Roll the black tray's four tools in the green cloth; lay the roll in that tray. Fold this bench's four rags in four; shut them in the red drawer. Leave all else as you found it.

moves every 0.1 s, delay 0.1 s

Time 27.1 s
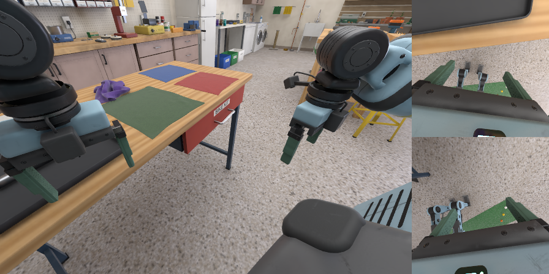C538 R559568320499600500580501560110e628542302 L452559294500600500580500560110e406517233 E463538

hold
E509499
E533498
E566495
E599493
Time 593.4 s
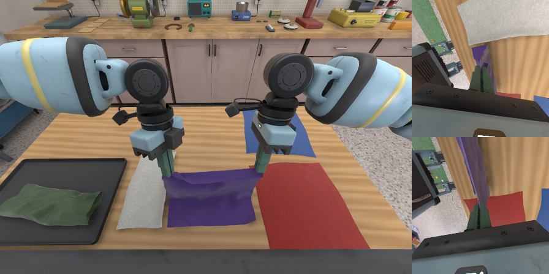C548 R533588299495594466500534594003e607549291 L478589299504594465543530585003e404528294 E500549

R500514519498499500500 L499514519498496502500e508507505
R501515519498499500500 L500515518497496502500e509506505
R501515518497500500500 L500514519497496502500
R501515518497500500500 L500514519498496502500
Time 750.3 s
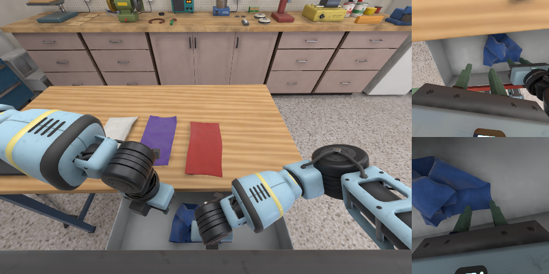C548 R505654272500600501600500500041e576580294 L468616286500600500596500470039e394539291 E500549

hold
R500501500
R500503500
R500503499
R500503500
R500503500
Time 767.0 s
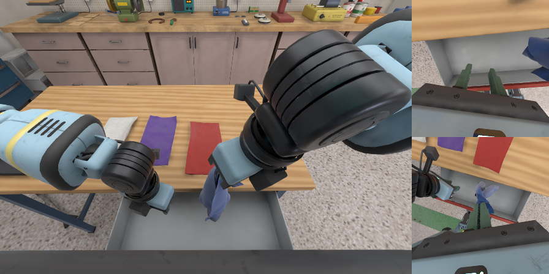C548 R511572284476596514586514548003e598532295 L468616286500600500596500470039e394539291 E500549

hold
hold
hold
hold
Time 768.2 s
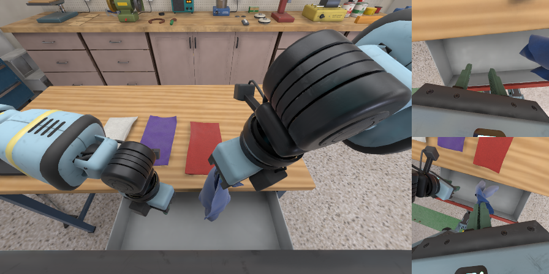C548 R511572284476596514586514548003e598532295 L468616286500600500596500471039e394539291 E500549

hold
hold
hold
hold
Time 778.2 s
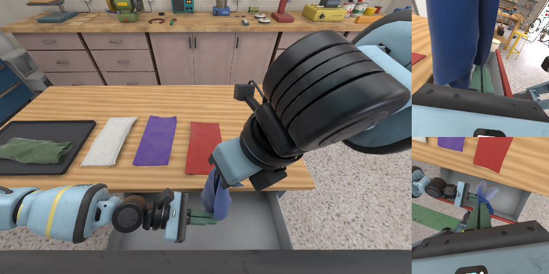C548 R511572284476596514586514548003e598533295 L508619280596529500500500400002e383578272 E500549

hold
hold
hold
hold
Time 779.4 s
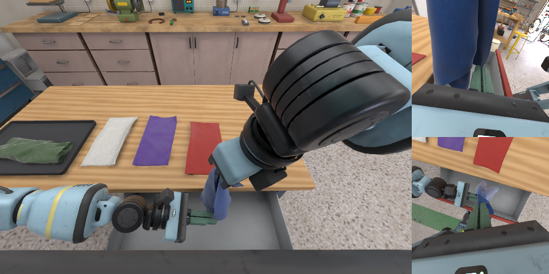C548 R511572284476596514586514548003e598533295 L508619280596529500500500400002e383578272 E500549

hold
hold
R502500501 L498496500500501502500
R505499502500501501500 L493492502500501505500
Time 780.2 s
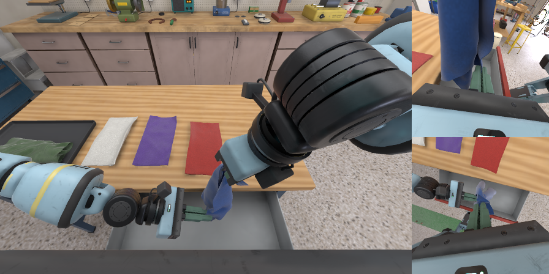C548 R514571285475596515588516545003e603534292 L503614281591541499500499400002e388548287 E500549

R513499505499504500500 L486482508500501514500
R514500505499505500500 L489482508500501514500
R515500505499506500500 L490481509500500514500
R517501505498507500500 L491480510500500515500
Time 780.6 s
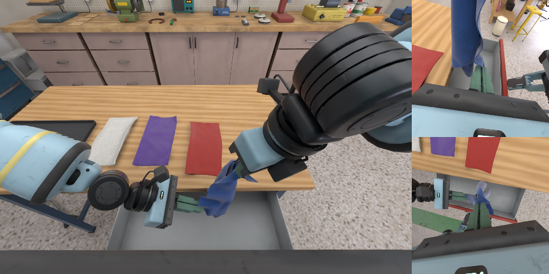C548 R520571287476596515591517538002e609535289 L497607285581558499499500400002e397520288 E500549

R518502505498508499500 L491478511500500516500
R518502505498508499500 L492477511500500516500
R517502505499508499500 L493476510500500515500
R515502505499507499500 L494477509500501514500
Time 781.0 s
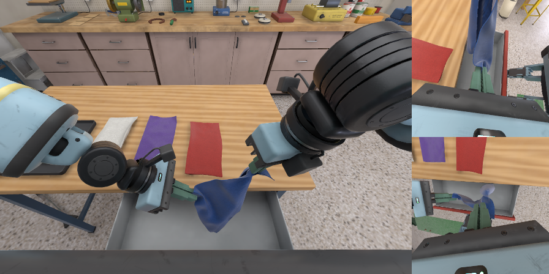C548 R527572290478596515595517527002e615536285 L493597289566575500500499400002e407496281 E500549

R512502505499507498500 L495478507501501514500e514469480
R510502506498507498500 L496477507502500513500e512474481
R508501506499506499500 L496476506503499513500e511476480
R508501505499506499500 L496475506503499513500e510478481
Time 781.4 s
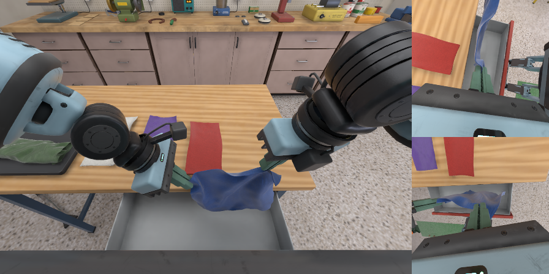C548 R532573292482597515597516517002e618536282 L491587292550587501500501400002e412484272 E500549

R507502505499506499500 L497477505504499512500e507484484
R506501505499506499500 L498477505504499511500e501491489
R504502504499505499500 L497482505504499509500e497498495
R503501503 L498486504503499506500e496499498
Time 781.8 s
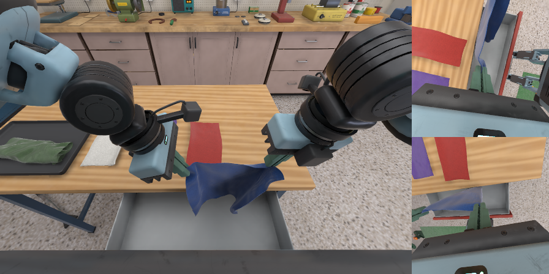C548 R535573294484598515599515508002e619536282 L490576294534594507501507400002e413480268 E500549

R502501502500501500500 L499492502502500503500e498500499
R501500501500501500500 Le499500500
R500500500
hold
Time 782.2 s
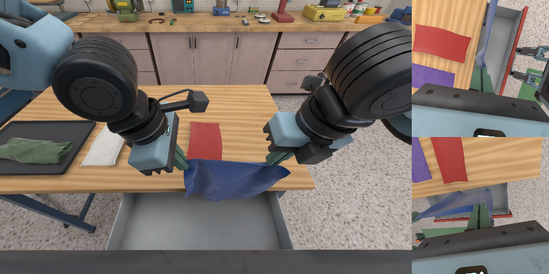C548 R536574295485598515599514506002e620536281 L490574295530595509501510400002e413480268 E500549

hold
hold
hold
hold
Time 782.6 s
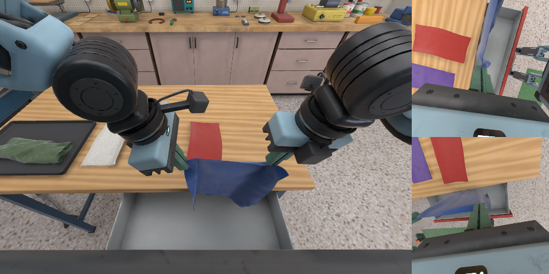C548 R536574295485598515599514506002e620536281 L490574295530595509501509400002e413480268 E500549

hold
hold
hold
hold
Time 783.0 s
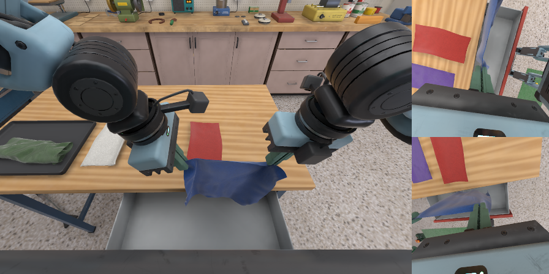C548 R536574295485598515599514506002e620536281 L490574295530595509501509400002e413480268 E500549

hold
hold
hold
hold
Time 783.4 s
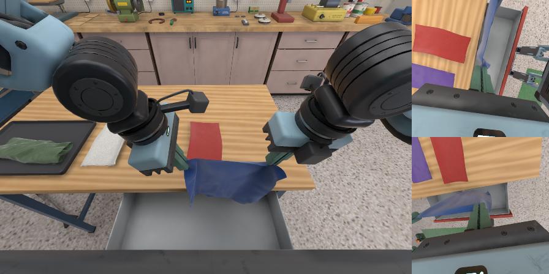C548 R536574295485598515599514506002e620536281 L490574295530595509501509400002e413480268 E500549

hold
hold
B500497500
B500492500
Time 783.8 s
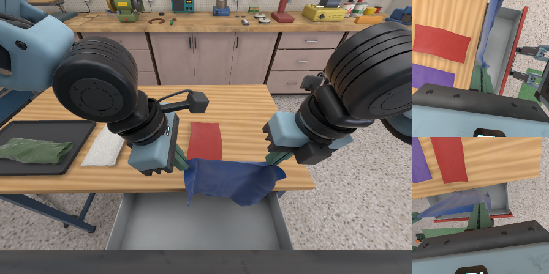C548 R536574295485598515599514506002e620536281 L490574295530595509501509400002e413480268 E500549

B500485500
B500478500
B500473500
B500469500
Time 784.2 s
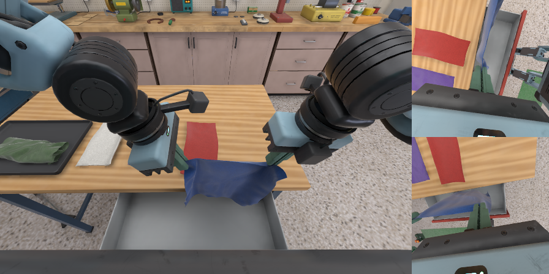C548 R536574295485598515599514506002e622536281 L490574295530595509501509400002e415480268 E500549

B500467501
B500466501
B500466500
B500468500
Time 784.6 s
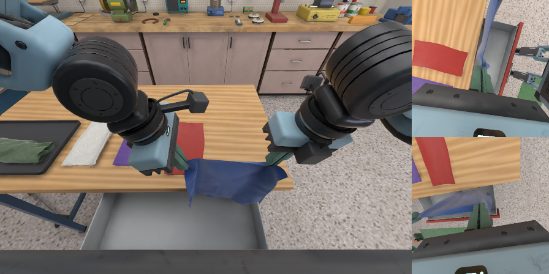C548 R536574295485598515599514506002e621536281 L490574295530595509501509400002e415480268 E500549

B500472500
B500478500
B500483500
B500490500
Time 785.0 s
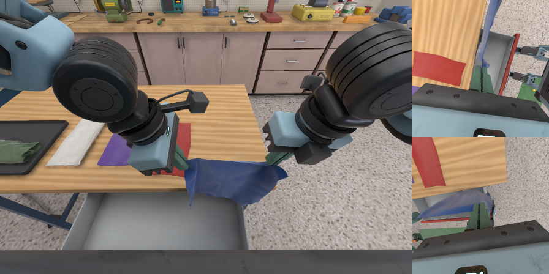C548 R536574295485598515599515506002e620536281 L489574295529595509501509400002e413480268 E500549

hold
hold
hold
hold
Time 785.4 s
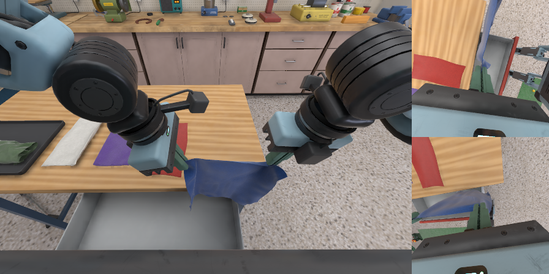C548 R536574295485598515599514506002e620536281 L490574295530595509501509400002e413480268 E500549

hold
hold
hold
hold
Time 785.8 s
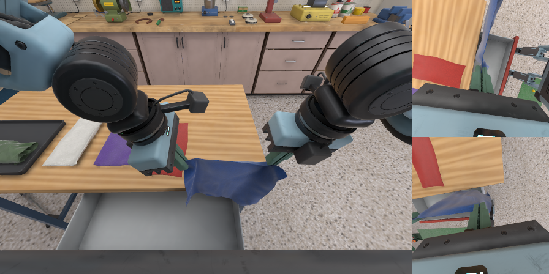C548 R536574295485598515599514506002e619536281 L490574295530595509501509400002e413480268 E500549

hold
hold
hold
hold
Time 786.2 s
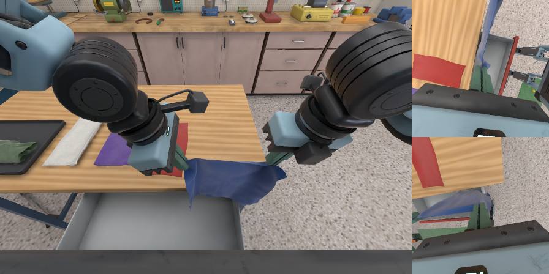C548 R536574295485598515599514506002e619536281 L490574295530595509501509400002e413480268 E500549

hold
hold
hold
hold
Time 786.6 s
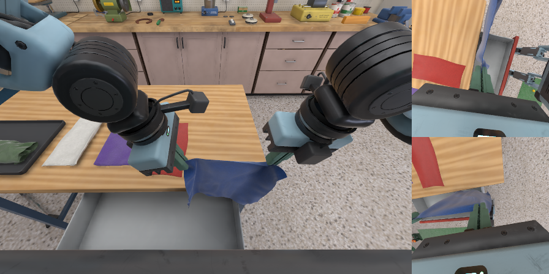C548 R536574295485598515599514506002e620536281 L490574295530595509501509400002e413480268 E500549

hold
hold
hold
hold
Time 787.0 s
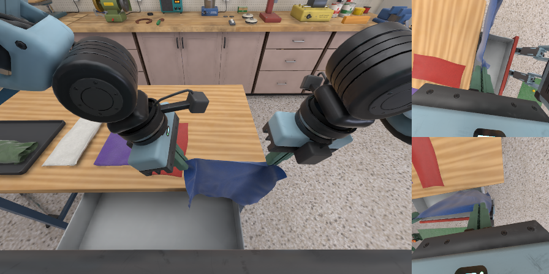C548 R536574295485598515599514506002e620536281 L490574295530595509501509400002e413480268 E500549

hold
hold
hold
hold
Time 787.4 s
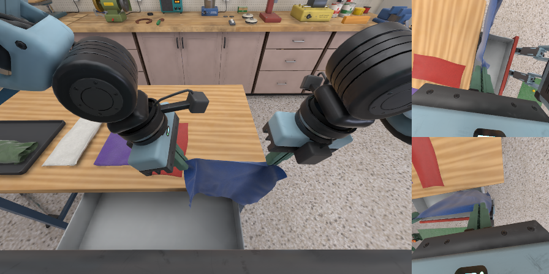C548 R536574295485598515599514506002e620536281 L490574295530595509501509400002e413480268 E500549

hold
hold
R500492503500501499500 L500492503501500503500e498501500
R500483506500502498500 L499483506501500506500e496503502
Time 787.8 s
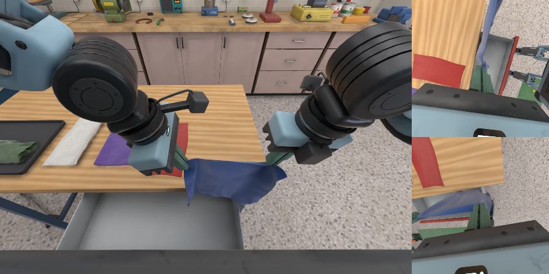C548 R536573295485598515599514506002e619536282 L489574295529595509501509400002e412480268 E500549

R501477510499503498500 L499477511502499508500e497504504
R501475514499503498500 L498475514503499509500e500504506
R501477516499502498500 L499478517503499510500e505504508
R501481518500502498500 L499481519503499510500e509504509
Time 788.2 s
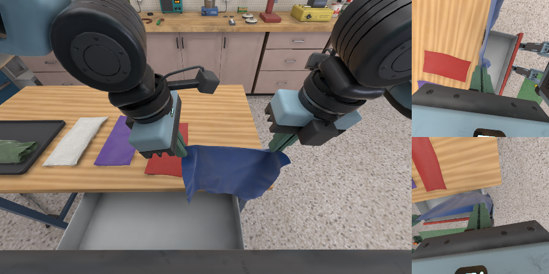C548 R536564300489598515599511502002e616530284 L489564300517598513501513401002e412482270 E500549

R501489521 L499489522503499510500e512506512
R501493525501500500500 L499492525503499510500e514508515
R501495530502500500500 L500495530503500510500e514512519
R500496533503500500500 L500496534504500509500e515517522
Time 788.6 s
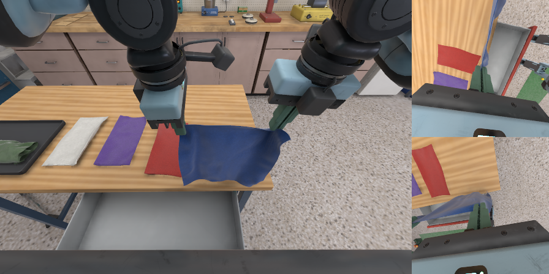C548 R536559310490598515599510500002e613529285 L488559310502599517500517401002e418486277 E500549

R500496536504500500500 L500497537504499509500e515520523
R501496539504501500500 L500497539504499509500e520517520
R501497540504501500500 L500497540503499509500e522511514
R501498539504500500500 L500497540503499508500e524507510
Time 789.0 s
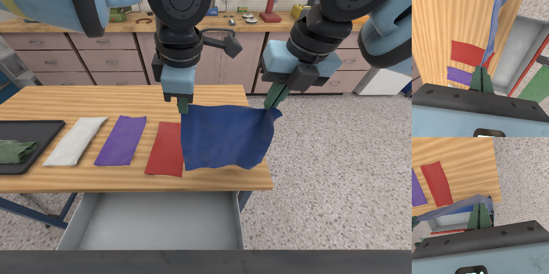C548 R536557326490597520599510500002e609529288 L488557326489597521498521402002e426493285 E500549

R500499537503500500500 L500498539503500506500e522507508
R500500535503500500500 L500499536503500504500e519508508
R500500535 L499500535503500503500e517510508
R501499536502500500500 L500500536503500502500e518511508
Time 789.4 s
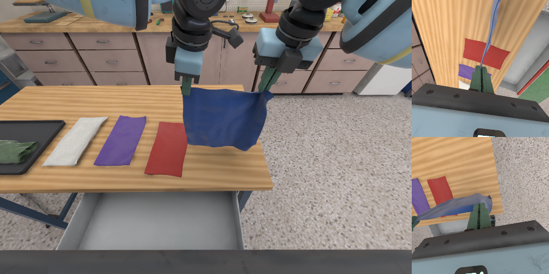C548 R536557342490596524599510501002e604529292 L488556342480595524497524403002e435497289 E500549

R501501536502500500500 L500502537502500502500
R500500536503500500500 L500500537503500502500
R500501535 L500500536503500502500
R500501534502501500500 L499500535
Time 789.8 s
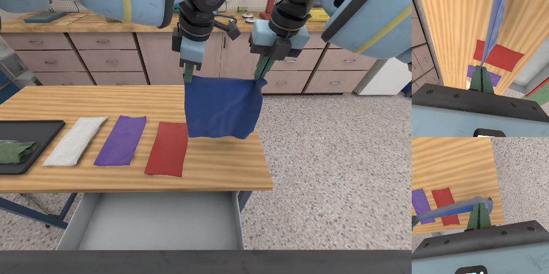C548 R536556358490596527599510501002e596529295 L488556358478594527497527404002e444504293 E500549

R500501530 L499501531502500501500
R501501527502500500500 L500501527
R501500521 L500500522502500501500
R500500514 L500500515
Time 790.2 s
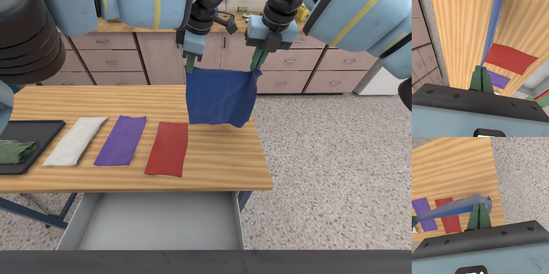C548 R537557371490595529599510501002e588529298 L488557372476593528496528404002e454512295 E500549

R500500507 L500500508
hold
hold
hold
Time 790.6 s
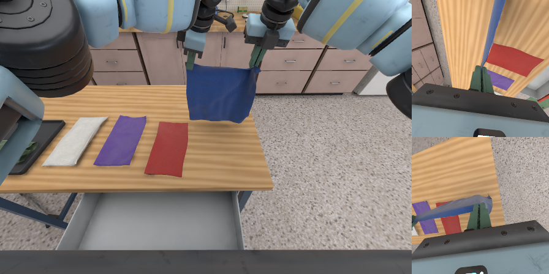C548 R536557373490595529599510501002e586529299 L488557374476593529496529404002e456514296 E500549

hold
hold
hold
hold
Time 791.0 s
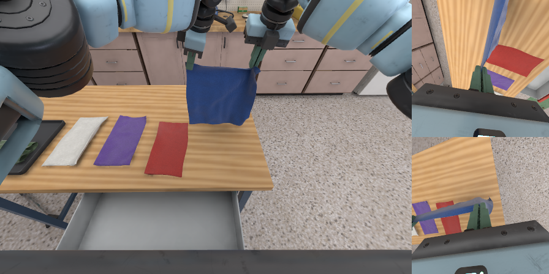C548 R537557373490595529599510501002e586529299 L488557374476593529496529404002e456514296 E500549

hold
hold
hold
hold
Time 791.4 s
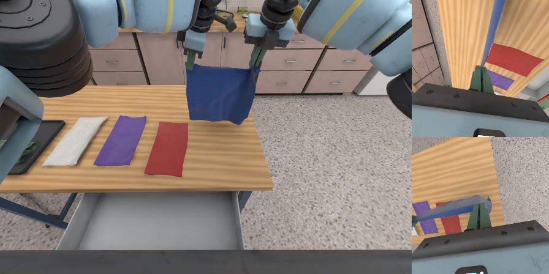C548 R537557373490595529599510501002e586529299 L488557374476593529496529404002e456514296 E500549

hold
hold
hold
hold
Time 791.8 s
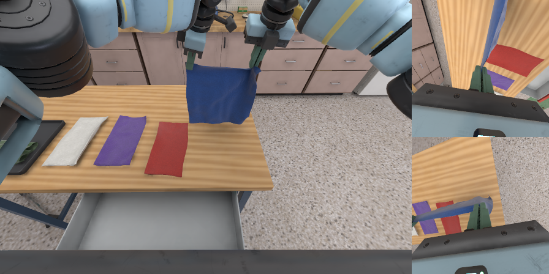C548 R537557373490595529599510501002e586529299 L488557374476593529496529404002e456514296 E500549

hold
hold
hold
hold
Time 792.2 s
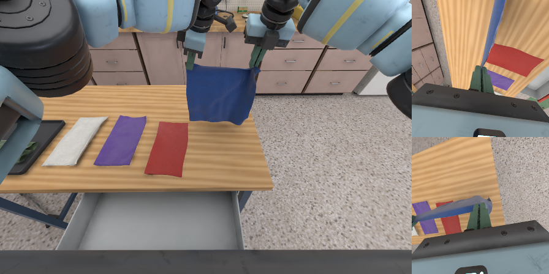C548 R537557373490595529599510501002e586529299 L488557374476593529496529404002e456514296 E500549

hold
hold
hold
hold
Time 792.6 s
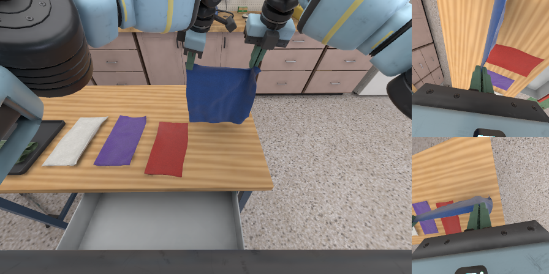C548 R537557373490595529599510501002e586529299 L488557374476593529496529404002e456514296 E500549

hold
hold
hold
hold
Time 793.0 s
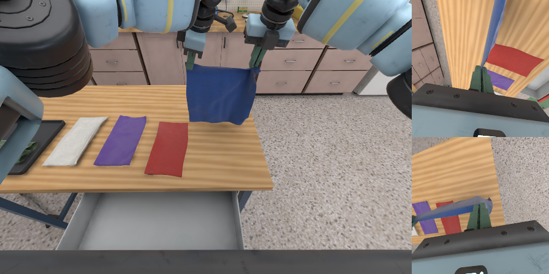C548 R537557373490595529599510501002e586529299 L488557374476593529496529404002e456514296 E500549

hold
hold
R500504500 L500506499
R500510499500500499500 L500512498e495499501
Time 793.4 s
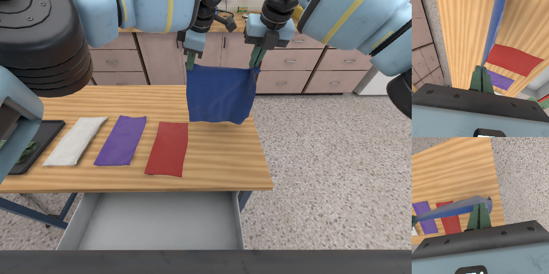C548 R536557373490595529599510501002e586529299 L488557374476593529496529404002e455514296 E500549

R500515497e507505499 L500518497e493497502
R501517495e510506498 L500519495e491498502
R501517492 L500519492
R500517490 L500519489
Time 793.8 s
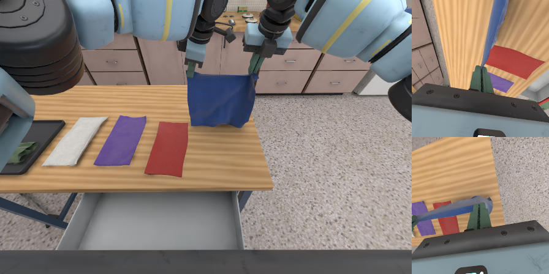C548 R537564371491595529600509501002e590532298 L488566371476593529496529404002e452513296 E500549

R500517485501500500500 L500518484
R500518479 L500518480
R500518476 L500518477
R500517476 L500518476
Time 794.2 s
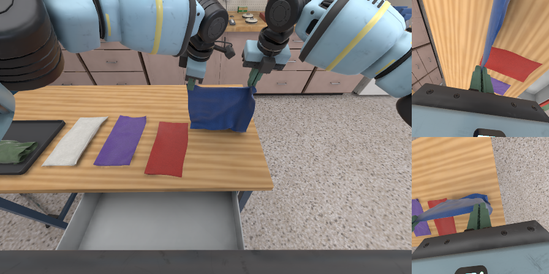C548 R537571364491595530600509501002e598537295 L488572365476592530496530405002e445511296 E500549

R500518477 L499518477
R500517478500500499500e514506493 L499518479500501500500e491494498
R500518479e513505493 L500518480e493494498
R500517480501501499500 L500516480501500499500
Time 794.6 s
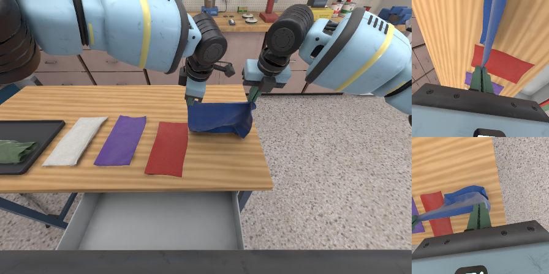C548 R536579354491595531600509501002e604540293 L488581355476592530495530405002e440509296 E500549

R500518479502501498500 L500517480
R499517480502500498500 L500517481501500498500
R500517480502500498500 L499517480501501498500
R500518480 L499516480501501498500
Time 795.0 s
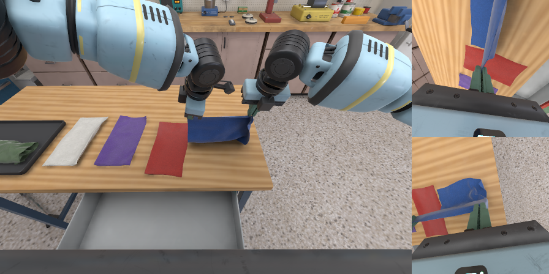C548 R536587345493594533600507501002e608544290 L488588347478592532496532405002e437509296 E500549

R500518480501501498500 L500516481502501498500e498496498
R500518480 L500517481
R500519479500500498500e504506497 L500518480502500499500
R500518480499500499500e505505496 L500517480503500498500
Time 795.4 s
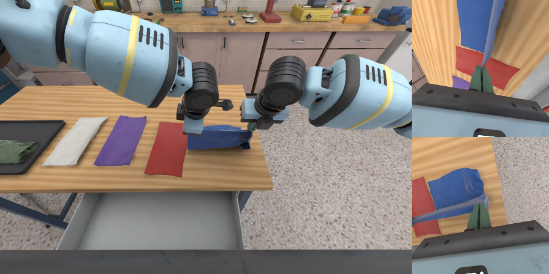C548 R536595335496594534600504500002e611547289 L488596338481592535496535406002e436508295 E500549

R500520479498500499500e504507497 L500519480503501498500
R500521478497500499500 L500520480503501499500
R500521479496500499500 L500519480503500499500
R500520480496500499500 L500518480503500499500
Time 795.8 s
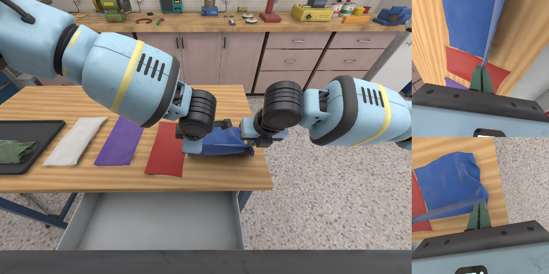C548 R536602327497595531600503500002e612551287 L488603330483590539496539408002e437508295 E500549

R500520481496500499500 L500517482503501498500
R500519481495500499500 L500517482503501498500
R500519482494500499500 L500517482503501497500
R500519483493500499500 L500517482503501496500e499512505
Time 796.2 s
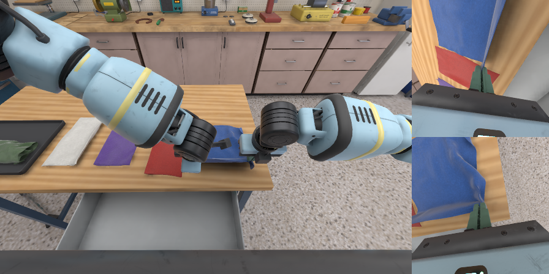C548 R536611319498597525600502500002e612555287 L488611322486589543496543410002e439511297 E500549

R500519483492500499500 L500517483503501495500e492519508
R499518484491500499500 L500516484502501495500e490521507
R499516486491500499500 L499514487502501496500e494514505
R500510490493500499500 L500508491502501497500
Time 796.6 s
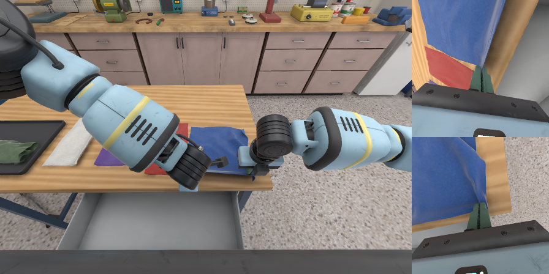C548 R536619311500599513600500500002e611559287 L488618315493588547498547412002e436519299 E500549

R500505494 L500505495501501498500
hold
R500500500
hold
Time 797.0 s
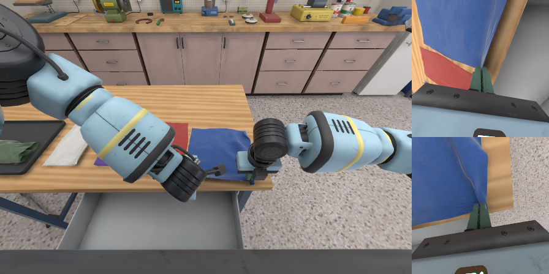C548 R536621310501600508600499500002e611560287 L488620313495588548498548412002e435520300 E500549

L500499500500500500510
R500498501499500500500 L500500499499500498507
R499496501498500500500 L500500497498500497508
R497495500498500501500 L500500495496500497500
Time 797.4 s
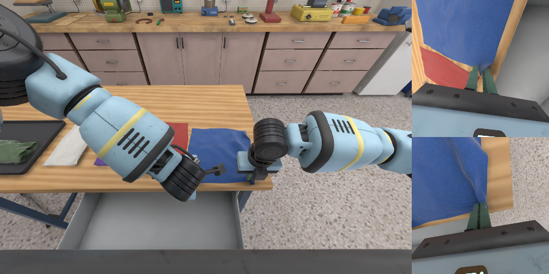C548 R536621310501600507600499500002e611559287 L488620313497588547499547412008e434520300 E500549

R498494500497500501520 L500500493494501497516
R499492500495500500500 L500500490491501498500
R500491500495500500528 L500499487488500499500
R502494500497500500500 L500499484486500500500
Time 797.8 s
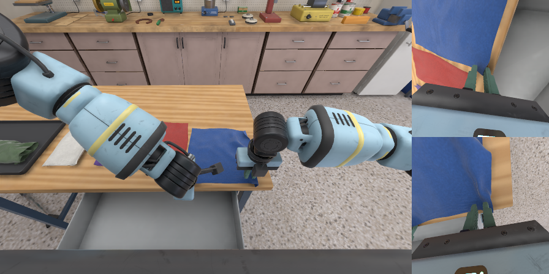C548 R536617310500600501600500500034e610558288 L488620309500594535500535406024e429519299 E500549

R504496500499500500504 L500498483486500500500
R504495500500498500500 L500495488488500500500
R503492500500495500500 L500492493490500500503
R501488501500490500500 L501487496492500500500
